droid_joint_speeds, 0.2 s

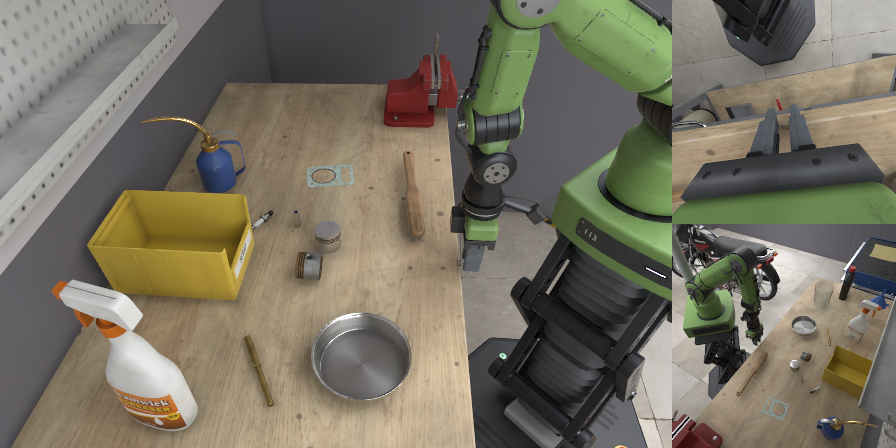R joints 34 50 -4 138 -3 -8 8, 234 -162 13, -1 0 -100, 71 70 -1, 19. Torso joints 340. Camera 791 198 687, -43 -60 -68, -79 62 -5

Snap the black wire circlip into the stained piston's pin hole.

[0.01, 0.03, 0.00, -0.03, 0.00, 0.00, 0.00, 0.80, 0.000]
